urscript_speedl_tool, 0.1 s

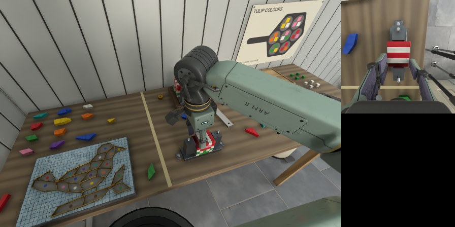R 88 399 294, 15 99 5, 30 0 -95, 49. Base. Camera 485, 0 71 71, 100 0 0

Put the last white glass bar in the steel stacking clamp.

speedl(in_tool([-0.003, 0.000, 0.005, 0.00, 0.00, 0.00]), a=5)
rq_move(129)
set_base([0.000, 0.000, 0.00])
